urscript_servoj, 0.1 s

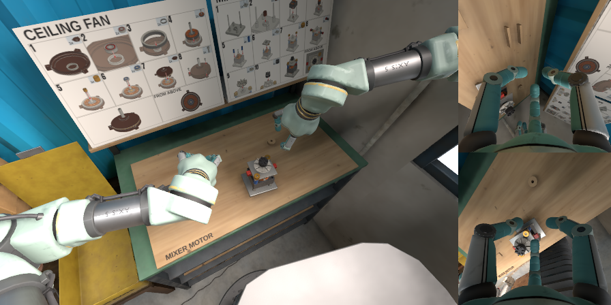R joints 104 28 -114 107 -123 79 31, 539 -113 201, 30 1 -95, -83 -48 -26, 44, tips 0 -30 146, 26 15 146, -26 15 146. L joints 74 46 -91 137 57 -102 -14, 507 153 196, 73 -11 -67, 54 68 49, 30, tips 0 23 147, 20 -11 146, -20 -11 146. Torso joints 392. Base. Camera 186 145 683, 56 -13 -82, -24 -97 -1
servoj([1.8238, 0.4828, -1.9839, 1.8702, -2.1448, 1.3745, 0.5401]) # right
rq_move(175) # right
set_thumb([0.000, -0.030, 0.146]) # right
set_index([0.026, 0.015, 0.146]) # right
set_middle([-0.026, 0.015, 0.146]) # right
servoj([1.2885, 0.7943, -1.5916, 2.3844, 0.9923, -1.7810, -0.2391]) # left
rq_move(202) # left
set_thumb([0.000, 0.023, 0.147]) # left
set_index([0.020, -0.011, 0.146]) # left
set_middle([-0.020, -0.011, 0.146]) # left
set_torso([0.392])
set_base([0.000, 0.000, 0.0000])

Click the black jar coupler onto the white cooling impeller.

servoj([1.8127, 0.6151, -2.0261, 1.9303, -2.3326, 1.2931, 0.5879]) # right
set_thumb([0.000, -0.030, 0.147]) # right
set_index([0.027, 0.015, 0.146]) # right
set_middle([-0.025, 0.015, 0.146]) # right
servoj([1.2886, 0.7944, -1.5918, 2.3848, 0.9929, -1.7827, -0.2382]) # left
set_thumb([0.000, 0.022, 0.147]) # left
set_index([0.019, -0.011, 0.146]) # left
